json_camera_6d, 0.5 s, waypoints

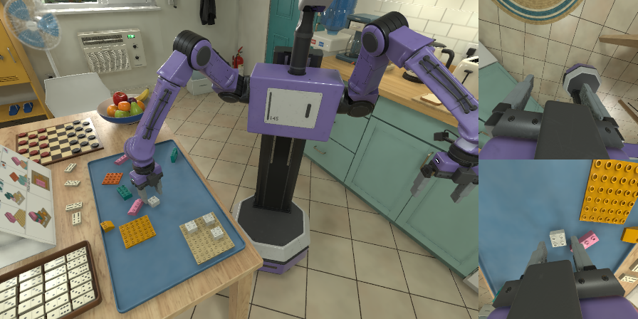R -317 128 899, -3 79 62, -65 45 -61, 49. L 542 94 683, -3 79 62, -98 -14 12, 94. Base. Camera 720, 3 -78 -62
{"right": {"position": [-0.317, 0.128, 0.899], "rotation": [0.763, 0.420, -0.491, -0.645, 0.455, -0.614], "gripper": 0.049}, "left": {"position": [0.542, 0.094, 0.683], "rotation": [-0.179, 0.604, -0.777, -0.983, -0.136, 0.121], "gripper": 0.094}, "base": [0.000, 0.000, 0.000]}

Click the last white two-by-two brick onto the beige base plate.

{"right": {"position": [-0.319, 0.150, 0.916], "rotation": [0.756, 0.425, -0.498, -0.654, 0.450, -0.608], "gripper": 0.049}, "left": {"position": [0.542, 0.095, 0.683], "rotation": [-0.179, 0.604, -0.777, -0.983, -0.136, 0.121], "gripper": 0.094}, "base": [0.000, 0.000, 0.000]}
